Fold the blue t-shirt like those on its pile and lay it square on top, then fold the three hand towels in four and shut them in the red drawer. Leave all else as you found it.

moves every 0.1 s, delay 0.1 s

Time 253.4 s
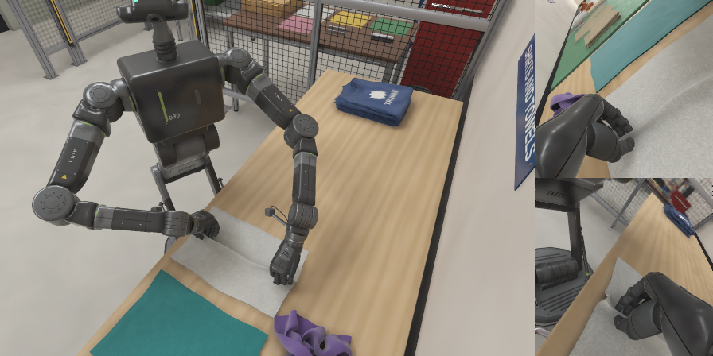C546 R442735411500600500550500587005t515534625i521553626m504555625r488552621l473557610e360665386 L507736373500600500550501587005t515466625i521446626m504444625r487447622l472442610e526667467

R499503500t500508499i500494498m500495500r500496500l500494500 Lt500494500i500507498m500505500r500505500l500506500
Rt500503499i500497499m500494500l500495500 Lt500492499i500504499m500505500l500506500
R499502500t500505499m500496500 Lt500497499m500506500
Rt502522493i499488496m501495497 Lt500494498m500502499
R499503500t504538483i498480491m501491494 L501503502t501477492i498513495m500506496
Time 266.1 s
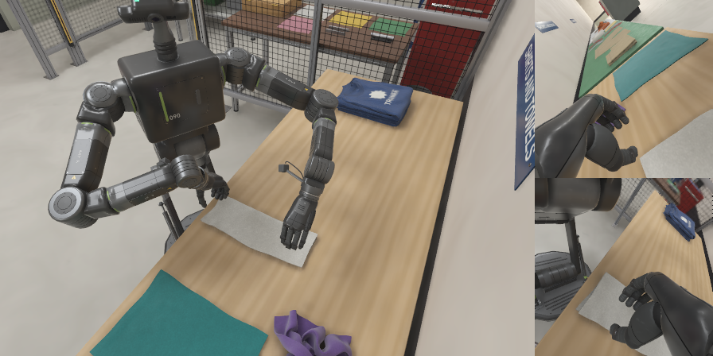C546 R449703422495599490549511587038t515520624i521573625m504573625r488573622l472575609e369665385 L515704385494599490549511587038t515480624i521427625m504427625r487426621l472425609e543656486

R484495472507501497500 L482494469507501495500
R490497483504500498500 L489497482
L496497494
hold
hold
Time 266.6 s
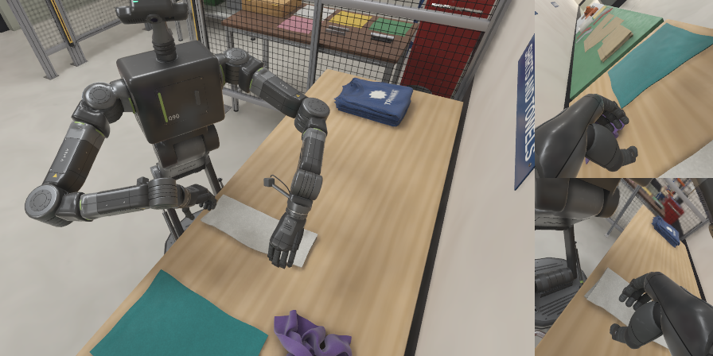C546 R442701410501600501549499587038t515520624i521573625m504573625r488573622l472575609e358664386 L507701372500600500550499587038t515480624i521427625m504427625r487426621l472425609e534653469

L500500502500500500500
L499500501
hold
R500500501
hold
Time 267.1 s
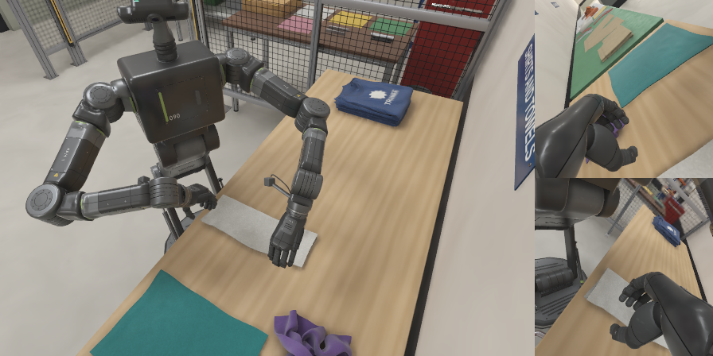C546 R443701410500600500549500587038t515520624i521573625m504573625r488573622l472575609e358664386 L508702372500600500550500587038t515480624i521427625m504427625r487426621l472425609e534653469

hold
hold
B501497500
B505490500
B511481500
B517471500
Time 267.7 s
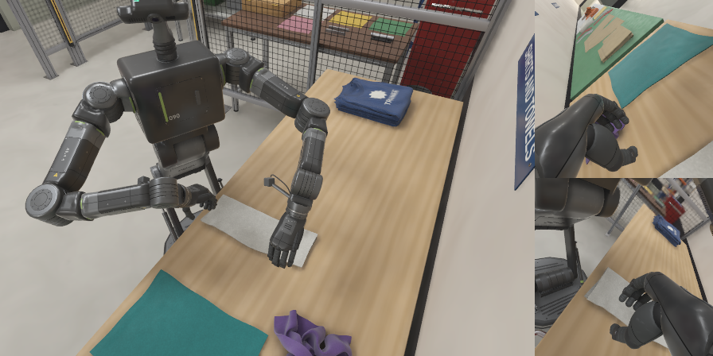C546 R442701410500600500549500587038t515520624i521573625m504573625r488573622l472575609e357664384 L507701372500600500550500587038t515480624i521427625m504427625r487426621l472425609e533653467

B523461499
R498500497 B527454499
B530449500
B532445500
B533442500
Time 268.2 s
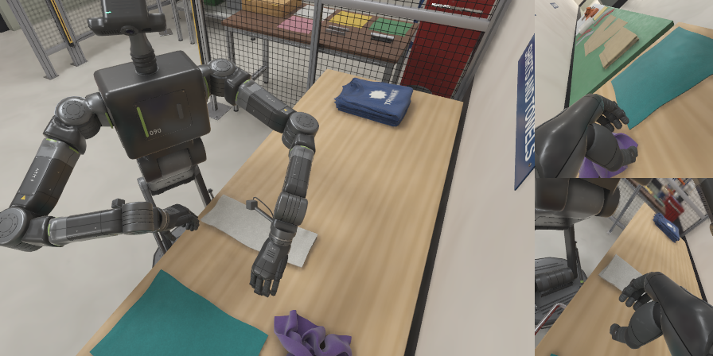C546 R430702387500600500550500587038t515520624i521573625m504573625r488573622l472575609e345664363 L495702349500600500550500587038t515480624i521427625m504427625r487426621l472425609e521653445

B533442500
B533444500
B530448500
B527452500
B523460500
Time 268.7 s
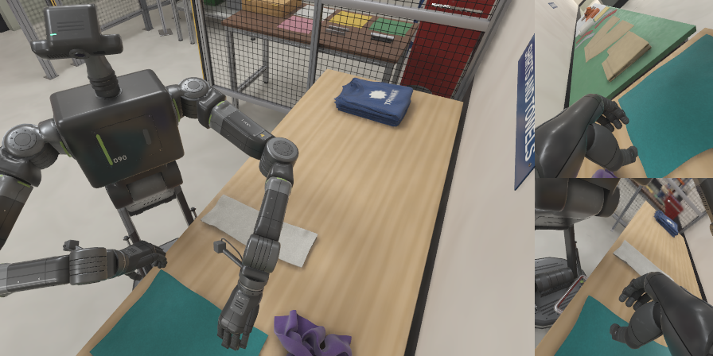C546 R413702357500600500550500587038t515520624i521573625m504573625r488573622l472575609e328664333 L478702319500600500550499587038t515480624i521427625m504427625r487426621l472425609e505653415

B519469499
B513478499
B507488500
hold
L501498503
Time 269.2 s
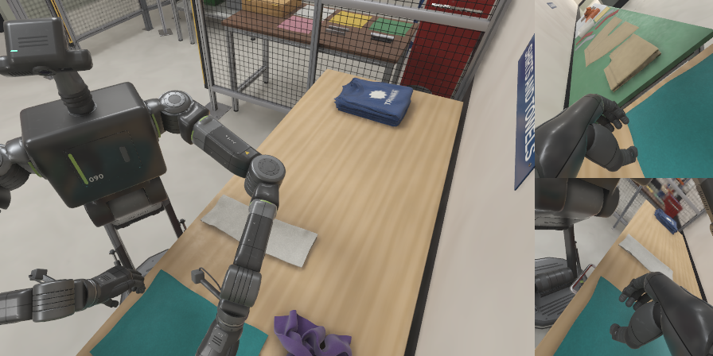C546 R404702341500600500550500587038t515520624i521573625m504573625r488573622l472575609e320664317 L469702303501600500550499587038t515480624i521427625m504427625r487426621l472425609e497653400

hold
hold
hold
hold
hold
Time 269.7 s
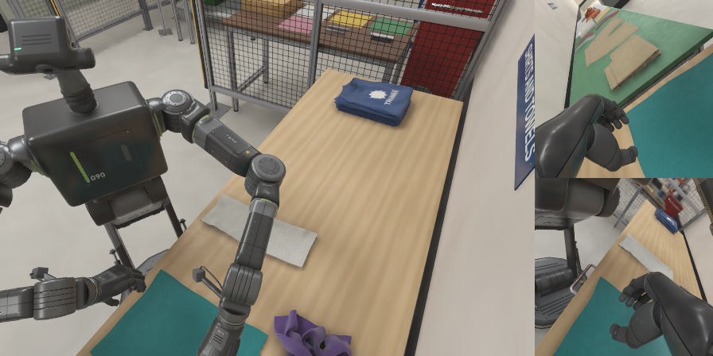C546 R405701342500600500550500587038t515520624i521573625m504573625r488573622l472575609e320664317 L470701304500600500550500587038t515480624i521427625m504427625r487426621l472425609e496653400

hold
hold
hold
R500510501 L500510501
R500522500 L501521501
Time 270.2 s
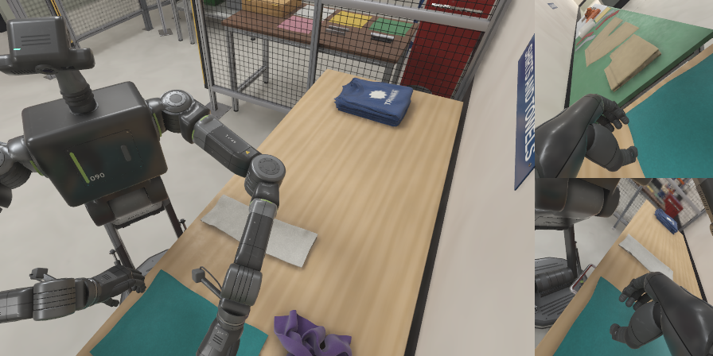C546 R405701342500600500550500587038t515520624i521573625m504573625r488573622l472575609e320664317 L469701304500600500550500587038t515480624i521427625m504427625r487426621l472425609e496653400

R501529500 L501529501
R501531500 L501531501
R500532501 L501532501
R500533501 L501533502
R500533500 L501533502
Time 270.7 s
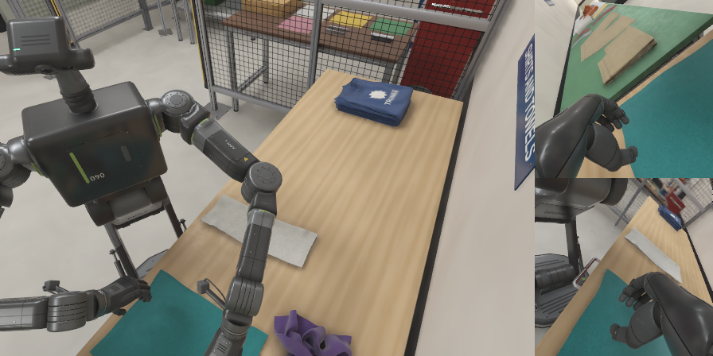C546 R405716342500600500550500587038t515520624i521573625m504573625r488573622l472575609e319670320 L470716304500600500550500587038t515480624i521427625m504427625r487426621l472425609e494660400

R500532501 L500532501
R500529501 L500529500e490512497
R500525501 L500525501e492509497
R500514501 L499514501
hold
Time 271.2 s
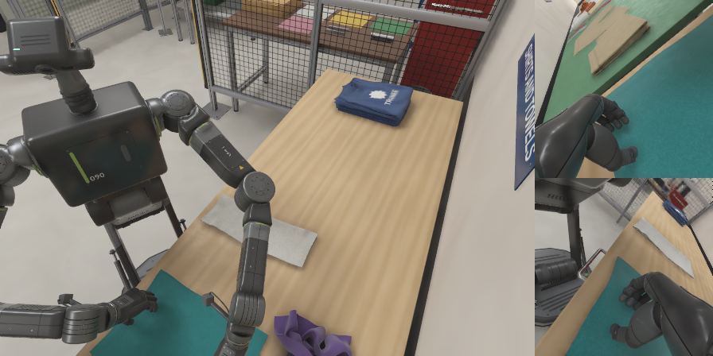C546 R405733341500600500550500587038t515520624i521573625m504573625r488573622l472575609e320677324 L470733304500600500550500587038t515480624i521427625m504427625r487426621l472425609e489668399

hold
hold
R500499500
hold
L501499502
L502499502
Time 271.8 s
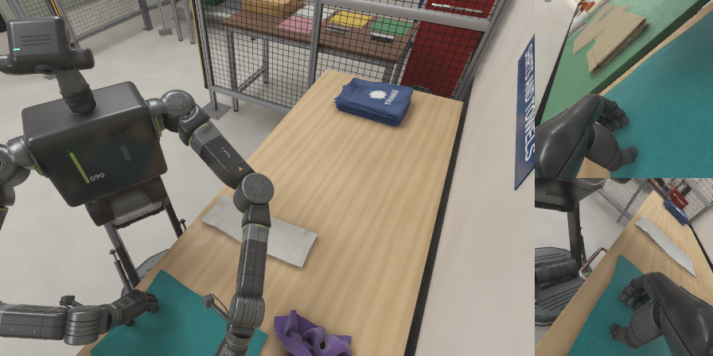C546 R405735341500600500550500587038t515520624i521573625m504573625r488573622l472575609e320677324 L470734304500600500550500587038t515480624i521427625m504427625r487426621l472425609e488668399

hold
hold
hold
R499500501 L500499501
R499501501 L500500501
R500502501 L500502501
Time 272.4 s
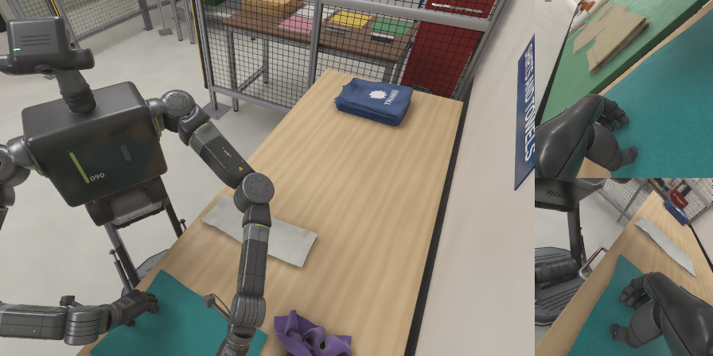C546 R405735342500600500550500587038t515520624i521573625m504573625r488573622l472575609e320677324 L471735304500600500550500587038t515480624i521427625m504427625r487426621l472425609e489668399

R500502501 L500503501
R500503501 L500502501
R500503501 L500503501
R500503501 Lt500499500
Ri500500501
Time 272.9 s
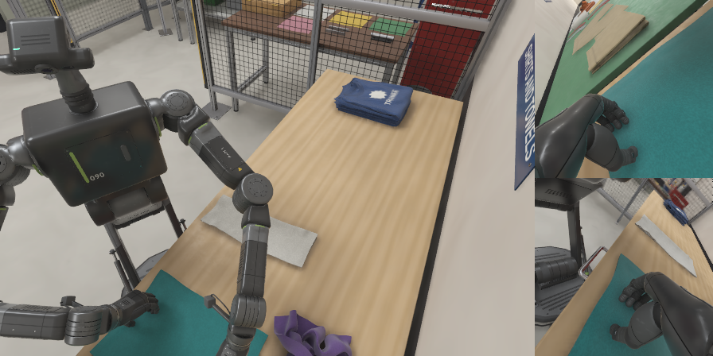C546 R405735342500600500550500587038t515520624i521573625m504573625r488573622l472575609e320678324 L471736304500600500550500587038t515480624i521427625m504428625r487426621l472425609e488669399

L500503502
R500502501
Rm500501501 Lm501499501
Rt499501500
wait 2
Rt500505500i500494500m500495500r500494500l500495500 Lt500495500i500505500m500505500r500504500l500505500
hold
Rt500505500i500493500m500495500r500494500l500495500 Li500505500r500504500l500505500
R499502500t500505500i500493500m500495500r500494499l500495500 Lt500496500i500505500m499505500r500504500l500505500
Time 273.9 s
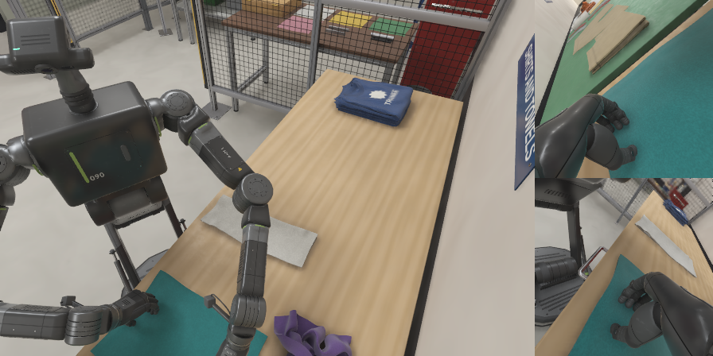C546 R405735342501600500550500587032t515522625i521569626m504569625r488569622l472572609e321678324 L471736304500600499550500587032t515477624i521430625m505430625r487429621l472429609e488669399

Rt500505500i500493500m500495500r500494500l500495500 L500504502t500496500i500505500m499505500r500504500l500505500
Rt500505500i500492499m500495500r500494500l500495500 Lt500496500i500506500m500505500r500504500l500505500
Rt500506500i500492499m500495500r500495500l501495500 Lt500495500i500506500m500505500r500504500l500505500
Rt500506500i500493500m500495500r500494500l501495500 Lt500495500i500506500m500505500r500504500l500505500
R499503501t500506500i500494500m500495500r500494500l500495500 L500503502t500495500i500506500m500505500r500504500l501505500
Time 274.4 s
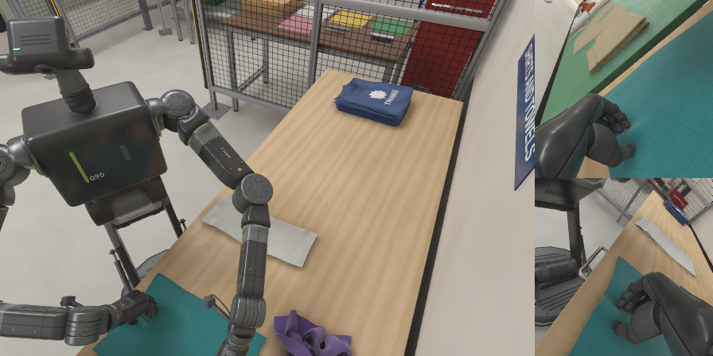C546 R405735342501600500550500587019t515527625i521560626m504562625r488561622l472565609e320678324 L471736304500600499550500587021t515473624i521436626m504437625r487435621l472436609e488669399

Rt500507500i500494500m500495500r500495500l500495500 Lt500495500i500506500m500505500r500504500l501505500
Rt500507499i500492499m500495500r500494500l500495500 Lt500495500i500507500m500505500r500504500l500505500
R499502500t500508499i500493499m500495500r500494500l500495500 L501504503t500494500i500507500m500505500r500504500l500505500
Rt501508499i500493498m500495500r500494500l500495500 Lt500494500i500507499m500505500r500504500l500505500
Rt501504499i500497499m500495500r500495499l500495500 Lt500494499i500508498m500505500r500504500l500505500
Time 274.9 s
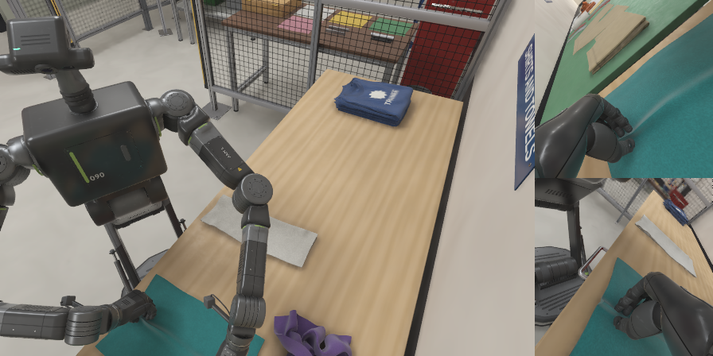C546 R405735342501600500550500587005t514534625i521552626m504555625r488552622l472557609e320678324 L471735304500600499550500587007t515467625i521445626m504444625r487441621l472444609e488669399

R499503501t501503499m500494499l500495500 L500503502t500492499i500507498m500506500r500504500l500505500
Rm500494499l500495500 Lt500497499i500503499m500506499r500505500l500504500
Rt502519494i498490496m500496497r500499500 Lt500489497i499506498m500503498r500508500
R499502500t504535485i498482492m501493495 L501504503t502471489i498515494m501507496
Rt507547474i497475487m501489493 Lt505457478i497523489m501511494
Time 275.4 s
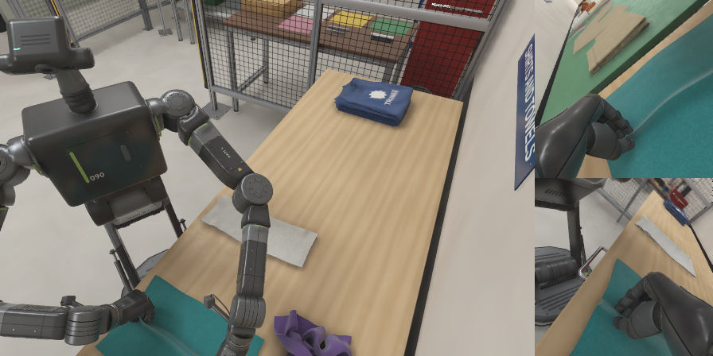C546 R405735342501600500550500587002t514533625i521551626m504550626r487547621l472549609e320678324 L471735304500600500550500587003t515466625i521448626m504448626r487449622l472450609e488669398

Lt506454473i497526486m501513493
Rt508545474
R499503501t507545474i498474487 Lt506455473
L500503502
R499502501
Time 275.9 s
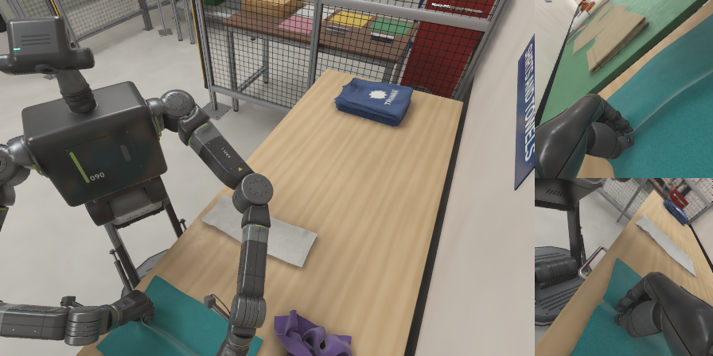C546 R405735341501600500550500587000t514537625i521551626m501552625r487547622l472549609e320678324 L471736304500600500550500587000t516463625i522448626m501450625r487453621l472451609e488669399

Rm504487493
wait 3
R499503501
hold
L500504502
hold
R499502501
L500503502
hold
hold
R498494501 L499495502
R498485501 L499486502
R499478500 L499477501
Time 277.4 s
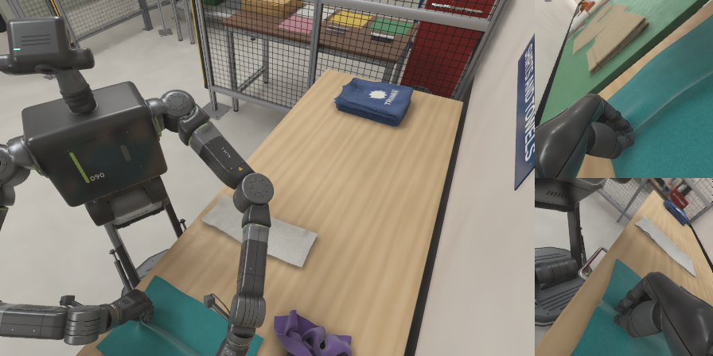C546 R405734342500600500550500587000t514536625i521550626m501552625r487547622l472549609e320677324 L471734304500600500550500587000t516463625i522448626m502450624r487453621l472451609e488669399

R498474500500501501500 L498472500
R497472501 L497471500500500501500
R497471501 L497471500
R497471500 L497470500
R497471499 L496470499
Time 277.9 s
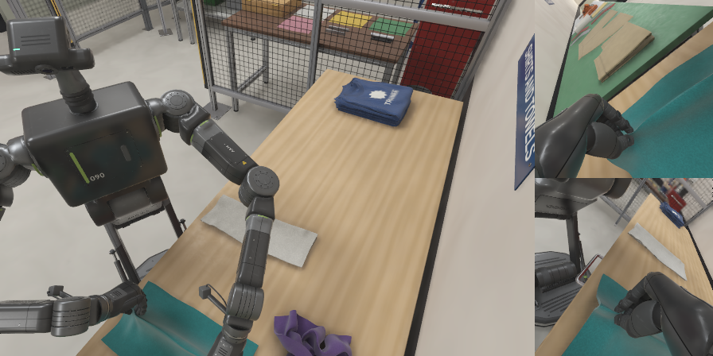C546 R404720341500600500550500586000t514536625i521550626m501552625r487547622l472549609e319673322 L469720304499600500550500587000t516462625i522448626m502451624r487453621l472451609e492663400

R496471499 L496470499e504485496
R495472499 L496472499e504484496
R494473498 L495473499
R495474498 L495474498
R495476499 L495475498
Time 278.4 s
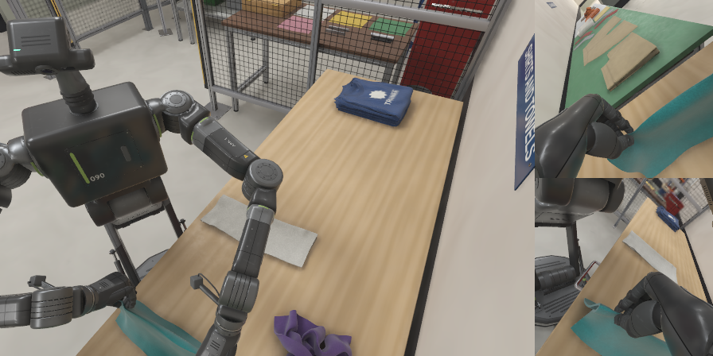C546 R401705340500600500550500586000t514536625i521550626m501552625r487547622l472549609e317667319 L467706303500600500550500587000t516462625i522448626m502451624r487453621l472451609e495656399

R496480498 L496479498
R497488499 L498487499
hold
hold
hold
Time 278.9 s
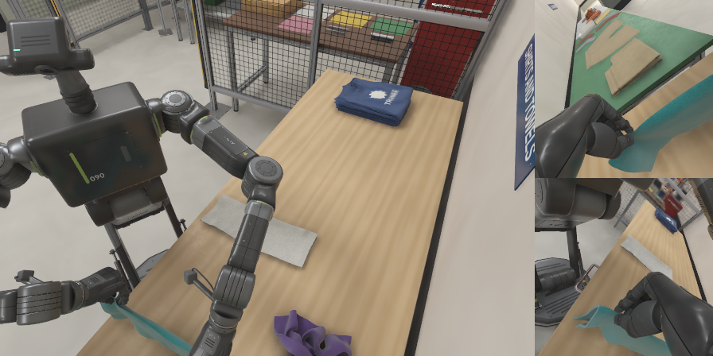C546 R400699339499600500550500586000t514536625i521550626m501552625r487547622l472549609e316663318 L466699302499600500550500587000t516462625i522448626m502451624r487453621l472451609e495652397

hold
hold
R500499502
hold
hold
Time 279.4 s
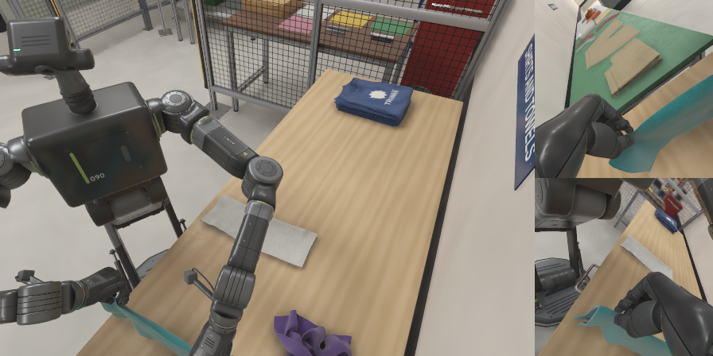C546 R400699339499600500550500586000t514536625i521550626m501552625r487547622l472549609e316663318 L466699302499600500550500587000t516462625i522448626m502451624r487453621l472451609e495652397

hold
hold
hold
hold
hold
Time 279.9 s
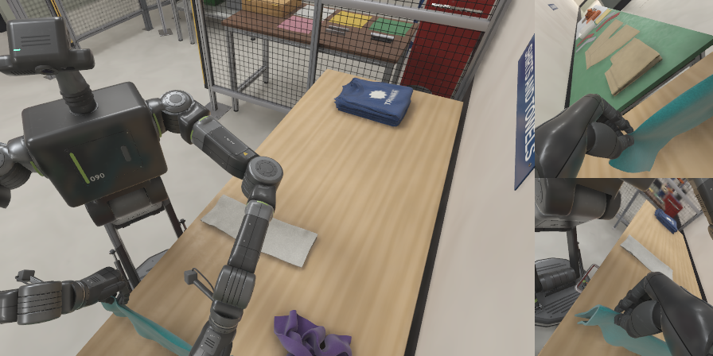C546 R400699339499600500550500586000t514536625i521550626m501552625r487547622l472549609e316663318 L466699302499600500550500587000t516462625i522448626m502451624r487453621l472451609e495652397

hold
hold
hold
hold
hold
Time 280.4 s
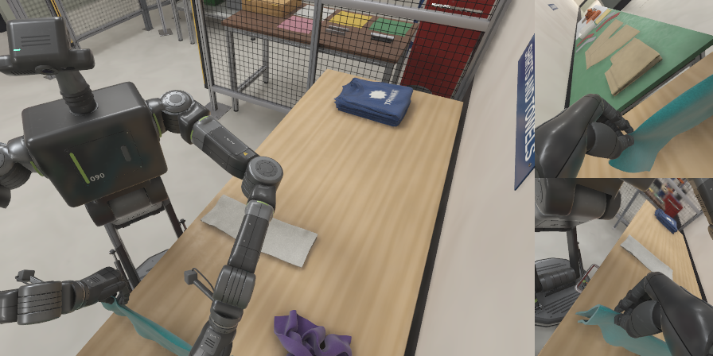C546 R400699339499600500550500586000t514536625i521550626m501552625r487547622l472549609e316663318 L466699302499600500550500587000t516462625i522448626m502451624r487453621l472451609e495652397

hold
hold
hold
hold
hold
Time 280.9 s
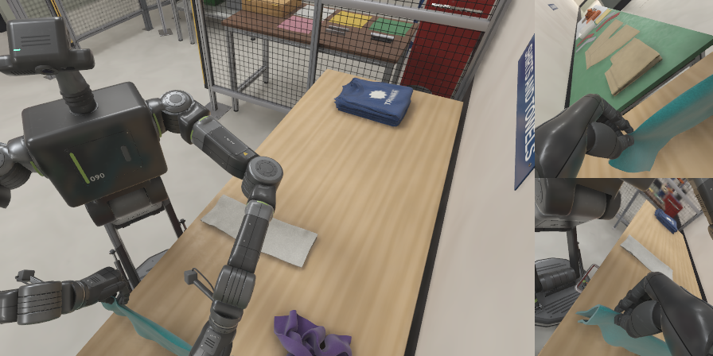C546 R400699339499600500550500586000t514536625i521550626m501552625r487547622l472549609e316663318 L466699302499600500550500587000t516462625i522448626m502451624r487453621l472451609e495652397

hold
hold
hold
hold
hold
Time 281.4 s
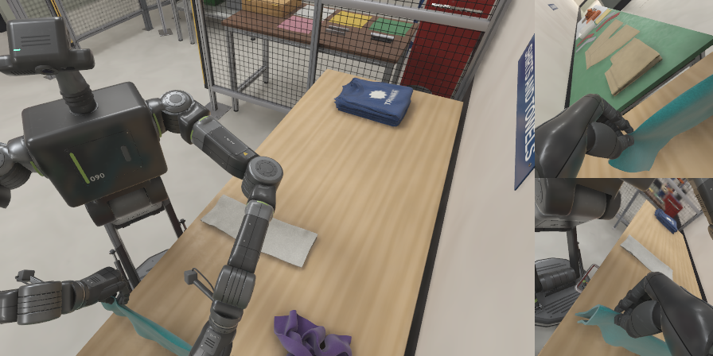C546 R400699339499600500550500586000t514536625i521550626m501552625r487547622l472549609e316663318 L466699302499600500550500587000t516462625i522448626m502451624r487453621l472451609e495652397

hold
R504502508498500501500 L504502508498500501500
R508506514495499502500e512500497 L508506514495500502500
R510509517494499503500e515501497 L511509519494499503500
R510511518494499503500 L512510519494499503500
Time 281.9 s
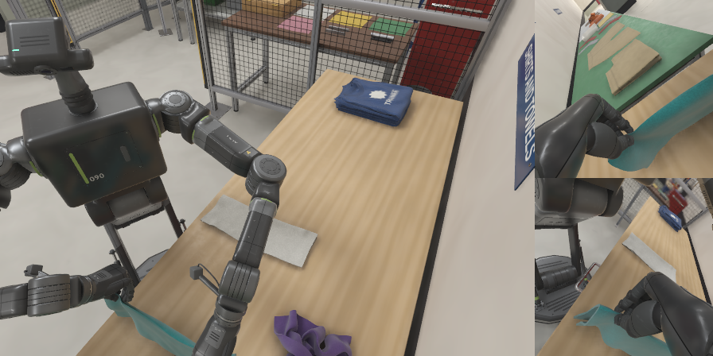C546 R402701342497600496549505587000t514536625i521550626m501552625r487547622l472549609e318664317 L468701305498600496550505587000t516462625i522448626m502451624r487453621l472451609e497654402

R510512518493499503500 L512512519494499503500
R510514519493499504500 L510513519493500503500
R510515519493500504500 L510515519493500504500
R509516519493500504500 L510517519493500504500
R509518520493500503500 L510518520493500504500
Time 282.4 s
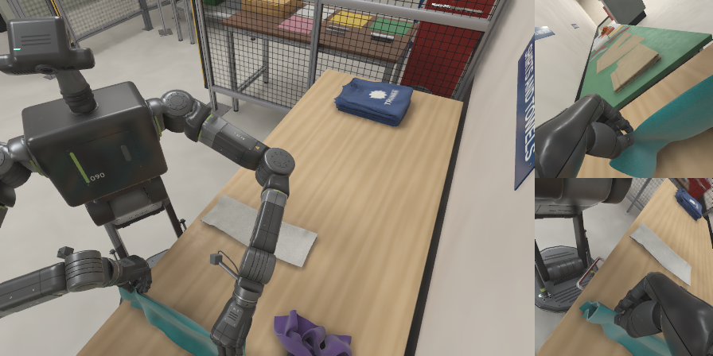C546 R408708351491598484548519586000t514536625i521550626m501551625r487547622l472549609e329667317 L474708314491598484548518586000t516462625i522448626m502451624r487453621l472451609e503661417

R510519521492500504500 L510519520492500504500
R510519521492500504500 L510519520492500505500
R510518520492500504500 L510519520492500505500e500515527
R509518520493500504500 L510519520492500504500i496528486
R509518521493500504500 L510518520492500504500
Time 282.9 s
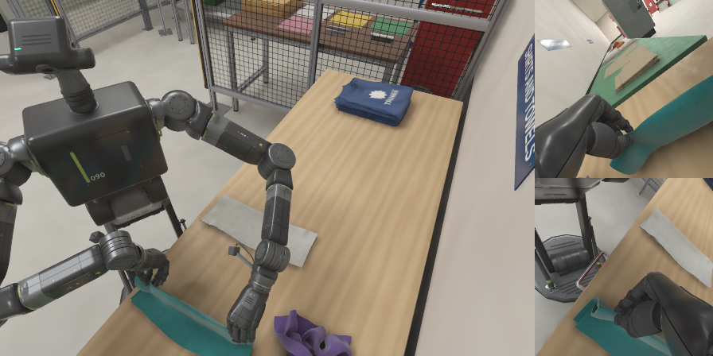C546 R413719361483594470545534582000t514536625i521550626m501551625r487547622l472549609e343672319 L479719324484594470546534582000t516461624i522447626m502450624r487453621l472451609e505670432

R509518521492500504500 L510517520493500504500
R509516521492500503500 L510516519493501504500
R509515520493500503500 L510516520493501504500
R509514519493500503500 L509515519493500504500
R508513518494500503500 L509513518494499503500
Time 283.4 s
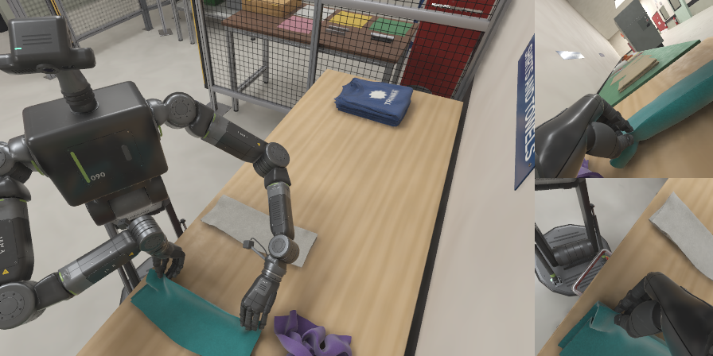C546 R418728371476587458543548576000t514536625i521550626m501551625r487547622l472549609e359677325 L485728334476587458543548576000t516461624i522447626m502450624r487453621l472451609e501680445

R508512518495500503500 L508511518494500502500
R508510518495500503500 L509510517495500502500
R507508516496500502500 L507508514496500502500
R504504509 L504504508
R500501503499500500500 L501501503
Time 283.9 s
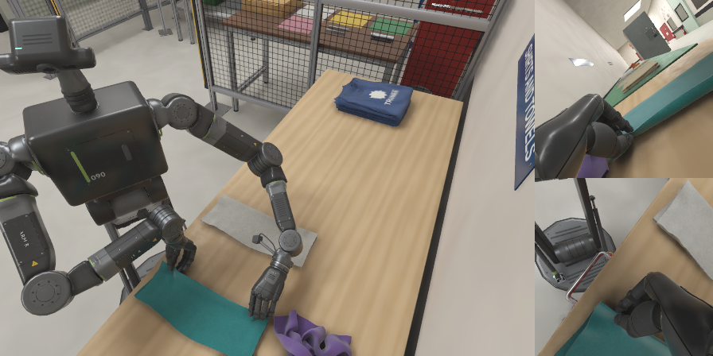C546 R423734380472582450540557572000t514536625i521550626m501551625r487547622l472549609e371680333 L489733343473582450540557572000t516461624i522447626m502450624r487453621l472451609e496687453

hold
hold
Rt507544475l500501500 L499499500t505459476i496528486
R499498501t505532485i499486493m503495496r499506501l498506501 L499498501t503471485i497517492m502504497r499494501l499494501
R499497501t502505497i500506500m503510500r499514501l498516501 L500497501t500497497i499497498m502488500r499485501l498487501
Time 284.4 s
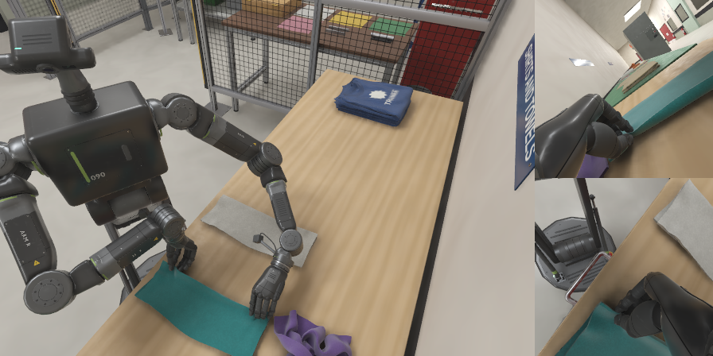C546 R423734380472582450540558571000t514536625i521550626m501551625r487547622l472549609e372681334 L489733343473582450540557572000t516461624i522447626m502450624r487453621l472451609e495687454

R500497501t501486500i500520500m502516500r500523500l500523500 L500497501t498517500i497482499m502479501r500475502l500476500
R500497501t500481500i500520500m501518500r500518500 L499497501t497521501i494481499m501482501r500483500
R500497501t500480500i500519499m501516500r501509499 L499497501t499523501i496482498m502482500r501491499
R500497501t500492500i500508499m500508500r501506499l501505499 L500497501t500509500i499492499m501493500r501495499l501495499
R500497501t500499500i500502499m500502500 L500497501t500502500i500498500e503496501
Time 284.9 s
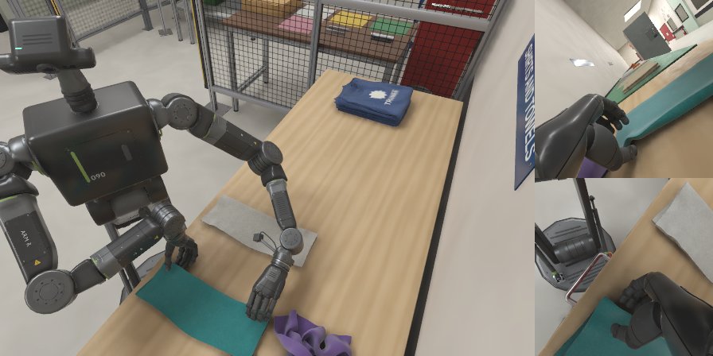C546 R423733381472582450540558571039t515520624i521573625m504573625r487569622l472573610e373680334 L490732344473582450540557572038t515480624i521426625m504427625r487430622l472426610e496686455

R499497501i500499500l501502500 L499497501i501502501m499501501r500497500
R499497501 L499497501t500499501
Lt500499500
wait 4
R498500499 L498499499
hold
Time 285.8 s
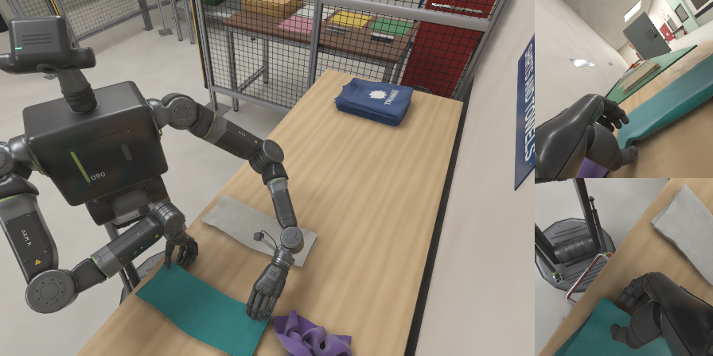C546 R423732381472582450540558571038t515520624i521573625m504573625r488573621l473575609e373680334 L490732344473582450540557572038t515480624i521427625m504426626r487426622l472425609e497685455

R499499499
hold
hold
R502487506 L502486505
R505474511 L504474511
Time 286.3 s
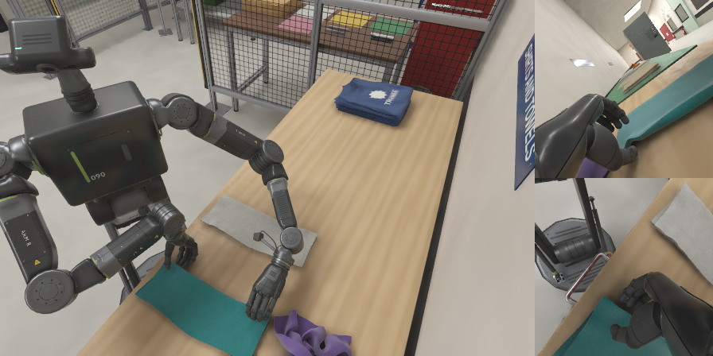C546 R423732381472582450540558571038t515520624i521573625m504573625r488573621l473575609e373680334 L490732344473582450540557572038t515480624i521427625m504426626r487426622l472425609e497685455

R505471509502503498500 L506472513502497499500
R502476501504506497500 L505477512504495499500
R501479492505509496500 L503479511505493499500
R502479485505511495500 L503480510506490498500
R504480479506512494500 L502482510507489498500
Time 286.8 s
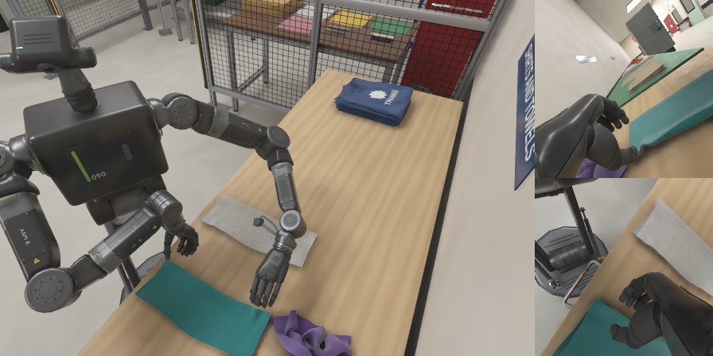C546 R426719383472585456548552571038t515520624i521573625m504573625r488573621l473575609e375677333 L493720350477585452536553577038t515480624i521427625m504426626r487426622l472425609e502675464

R506481474506513494500 L502482510507489498500
R508483470506513494500 L502483510507489498500
R508484467507513494500 L502484510507489498500
R508486467507513494500 L502486509507489499500
R508487469506512494500 L501488508507489499500
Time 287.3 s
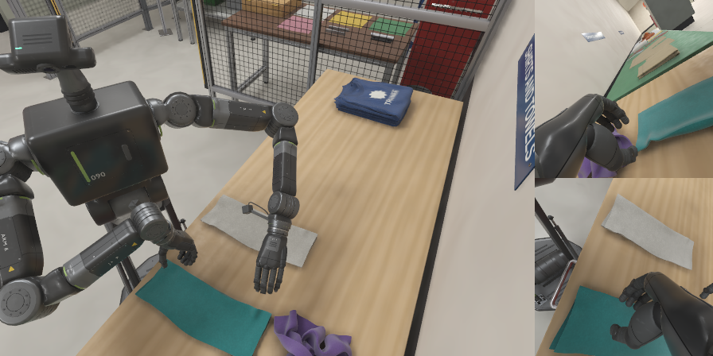C546 R430710369473592473568538562038t515520624i521573625m504573625r488573621l473575609e364675326 L495711356490591460521541589038t515480624i521427625m504426626r487426622l472424609e509656470

R509488470505512494500 L501488508507489499500
R510489469504514494500 L503487509507488499500
R510489470503515494500 L504488509507488500500
R510489471502516495500 L505488509506488500500
R510489472500517495500 L505488508505489501500
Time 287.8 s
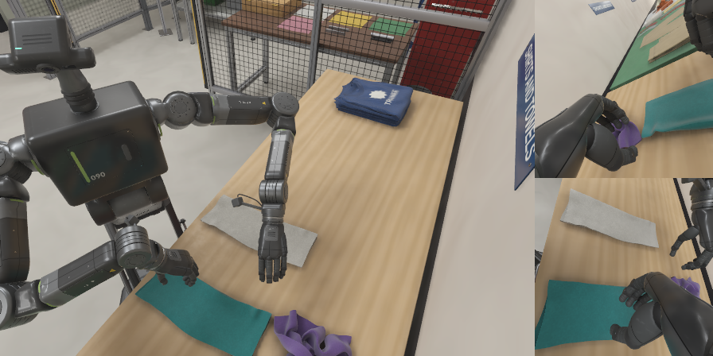C546 R435704353479597488585525546038t515520624i521573625m504573625r488573621l473575609e356674322 L497705361498596471502529596038t515480624i521427625m504426626r487426622l472424609e510651473

R511489472499517495500 L505488508505489501500
R512489472500517495500 L505488508505489502500
R512489471500517496500 L505489508505489502500
R512490471500516496500 L505490507505489501500
R513491471500516495500 L505490507505489501500
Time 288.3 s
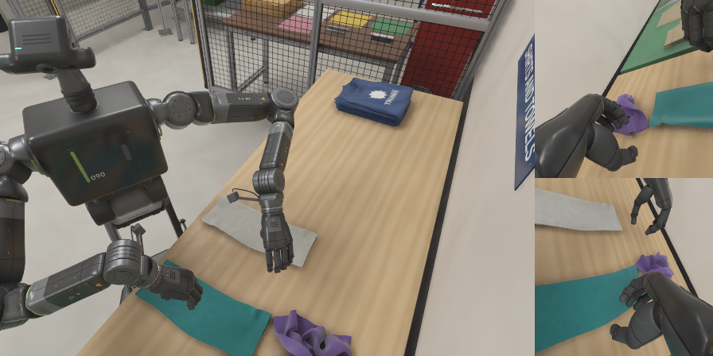C546 R442699338484599495597517517038t515520624i521573625m504573625r488573621l473575609e354672321 L501700365501598479481520596038t515480624i521427625m504426626r487426622l472424609e509648475

R513492472500516495500 L505490507505489501500
R513492473499516496500 L504491507505490501500
R513493474499515496500e506493498 L504492506505490501500
R513494474500515496500 L505493505505490501500
R512494474500515496500 L505493505504490501500
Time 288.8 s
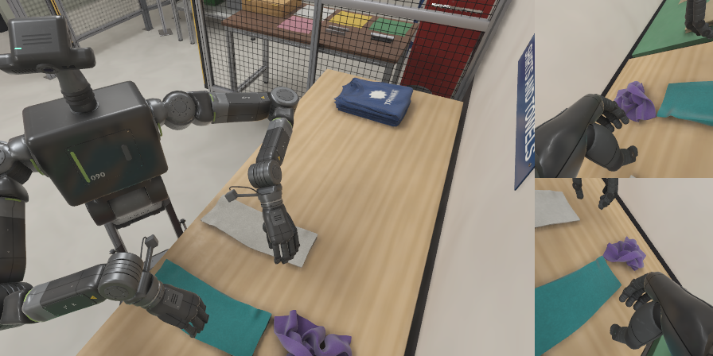C546 R450695324490600498599510488038t515520624i521573625m504573625r488573621l473575609e357669320 L504696369502599488462511592038t515480624i521427625m504426626r487426622l472424609e510647475

R512495476500514496500 L504494504504491501500
R513496477499513496500 L504495504504492501500
R512497478499513496500 L504496504504492501500
R511497479500512496500 L504496504504492501500
R511497480500511497500 L504497503504492501500
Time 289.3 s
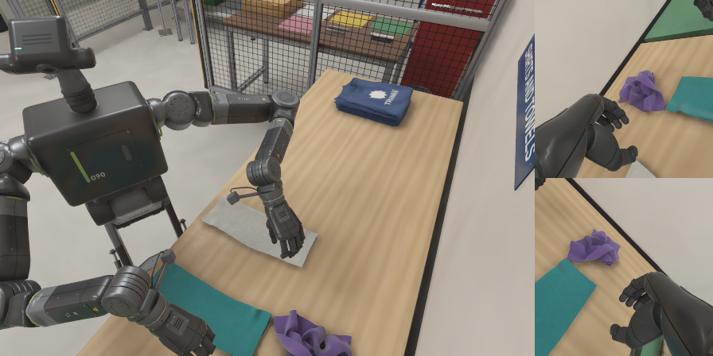C546 R458693310497600500593503463038t515520624i521573625m504573625r488573621l473575609e361668321 L507693372501600496447504585038t515480624i521427625m504426626r487426622l472424609e510648472

R507498486499508498500 L502497502
L500498501501498500500
R499499500
hold
hold
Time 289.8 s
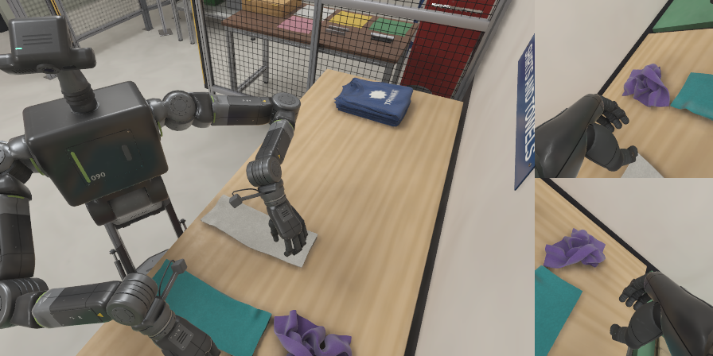C546 R461693305500600500588500452038t515520624i521573625m504573625r488573621l473575609e364667322 L509693373500600500440500580038t515480624i521427625m504426626r487426622l472424609e511649470

hold
B501502500
B503509501
B507522501
B511535502
